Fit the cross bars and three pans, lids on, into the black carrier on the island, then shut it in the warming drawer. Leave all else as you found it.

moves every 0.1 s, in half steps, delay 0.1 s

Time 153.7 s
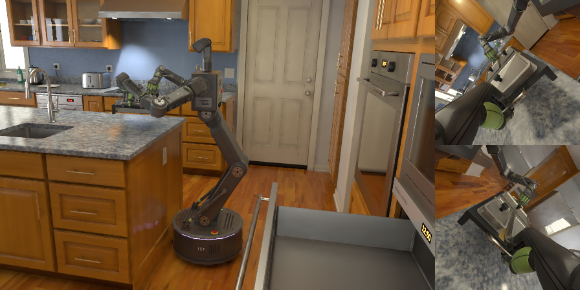C515 R381590925479596483492481402000t516544623i522553625m504555624r487559621l473552609e455581980 L366592812484596522485520403000t516457623i521447625m505446624r488441621l472449609e423582745

B504547550
Lt505467481l502501499 B504552556
Rt504533480r501492497 B504557561
B504560565
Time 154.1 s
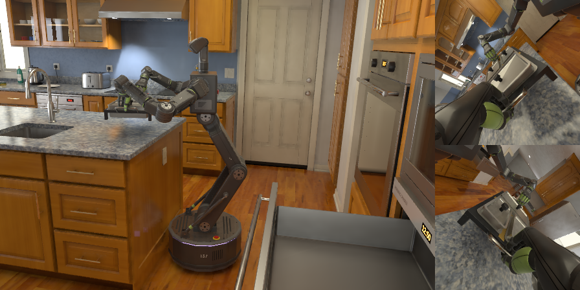C515 R367590886482596480507481402000t516544623i522553625m504555624r487559621l473552609e433581954 L370592771481596519500520402000t516457623i521447625m505446624r488441621l473449609e437582716

B504563568
B504564569
Ll500501500 B504565570
B504564569
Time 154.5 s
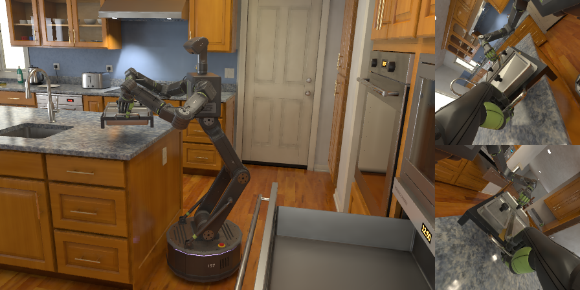C515 R359590832486596477528481406000t515544623i522553625m504555624r487559621l473552609e410581913 L386592721477596515521520404000t516457623i521447625m505446624r488441621l474450609e462582681

B504563568
B504560565
B504556561
Ll499500500 B504552556
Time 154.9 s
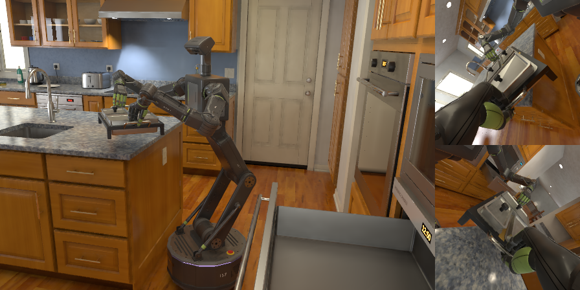C515 R362590779491596475546481413000t515544623i522553625m504555624r487559621l473552609e395581868 L411592675474596510540520410000t516457623i521448625m505446624r488441621l473450609e494582652

B504547550
Rt504532481 B504541544
B503534536
B502526529
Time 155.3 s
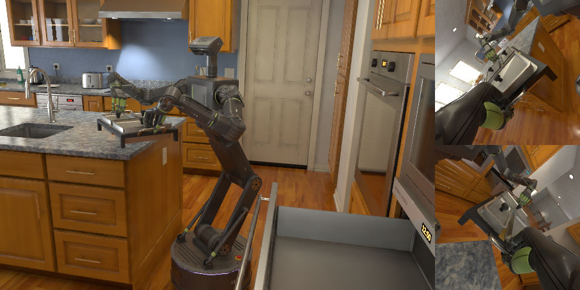C515 R371590741495596474558482421000t515544623i522553625m504555624r487559621l473552609e390581833 L435592646473596506552520417000t516457623i521448625m505446624r488441621l473450609e521582634

B502519521
B502511512
B501504505
B503500505
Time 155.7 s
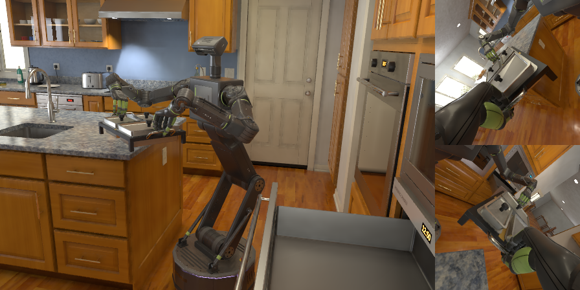C515 R376590728496596474563482424000t515544623i522553625m504555624r487559621l473552609e390581817 L445592636472596505557520420000t516457623i521447625m505446624r488441621l473450609e534582628

B509500510
B515502518
L504494492 B520503526
B525504533
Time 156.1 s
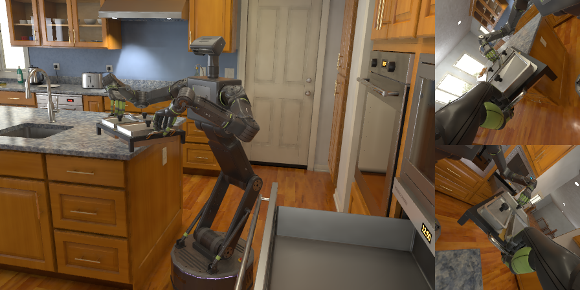C515 R373590721498596473565481427000t515544623i522553625m504555624r487559621l473552609e386581811 L446591633473596503560520422000t516457623i521447625m505446624r488441621l473450609e535582627

B530505538
B534506544
B538506550
Lt505468482r500507497l499500500 B542506555
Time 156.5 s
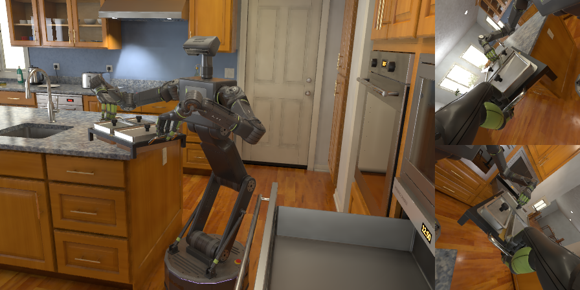C515 R369590694501596473574481435000t515544623i522553625m504555624r487559621l473552609e371581788 L452592615472596500569520430000t516457623i521447625m505446624r488441621l473450609e541582622

B546507560
B549509564
B552509567
Rt504532482m501493497r501491496 B554510570
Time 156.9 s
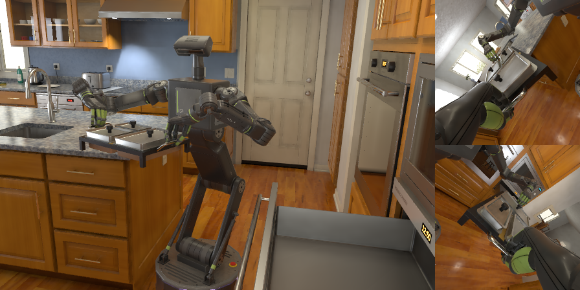C515 R368590655506596474585481450000t515544623i522553625m504555624r487559621l473552609e354581748 L465592593473596495581520444000t516457623i521447625m505446624r487442621l472450609e551582616

B556510573
B557510575
B557510575
B557511575
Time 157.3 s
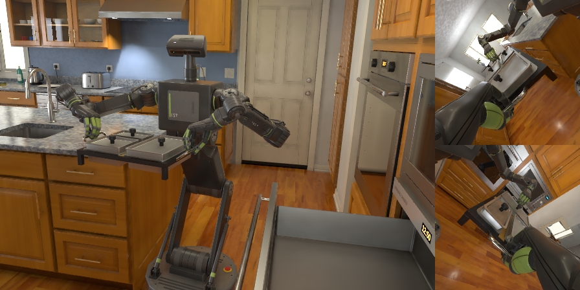C515 R378590608512596476594481471000t515544623i522553625m505555624r487559621l473552609e343581697 L486592569475596489591520464000t516457623i521447625m505446624r487442621l472450609e564582611

B558511575
B557511575
B556510573
B554509570
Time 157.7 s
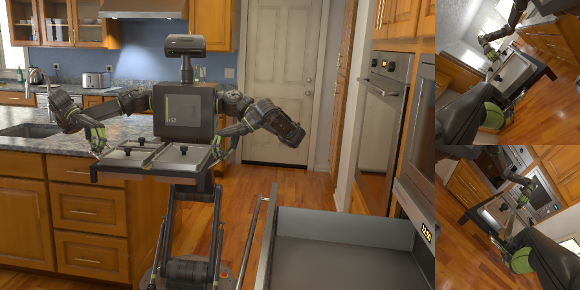C515 R398590564517596479598481493000t515544623i522553625m505555624r487559621l473552609e344581642 L512592550478596484597520485000t516457623i521447625m505446624r487442621l472450609e579582609

B552509567
Li498521489m500509495l501501500 B548509563
B545508559
B542507555
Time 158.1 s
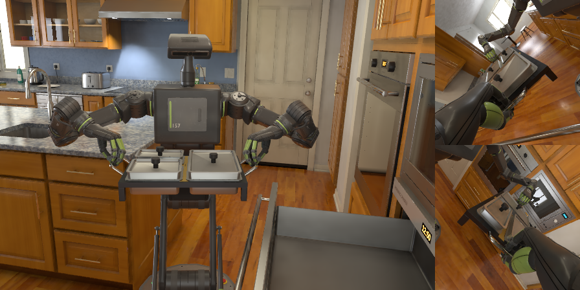C515 R424590530521596483597481512000t515544623i522553625m505555624r487559621l473552609e355581595 L538592539481596480598520505000t516457623i521448625m504447624r487442621l472450609e592582610

B538506550
B534505544
B529504538
B525503532
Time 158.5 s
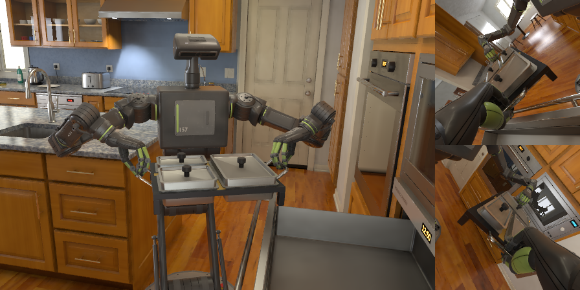C515 R447590508523596486595481526000t515544623i522553625m505555624r487559621l473552609e370581561 L559592534485596477596520519000t516457623i521448625m504447624r487442621l472450609e602582613

B520503525
B514502518
B508501512
B503500506
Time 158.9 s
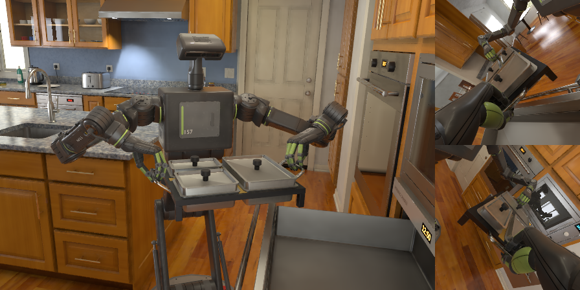C515 R459590499524596488593481533000t515544623i522553625m505555624r487559621l473552609e380581544 L569592533486596476594520526000t516457623i521448625m504447624r487442621l472450609e607582615

B502497505
Lt505469483i498521490r501507497 B505491511
B509484521
B513478531
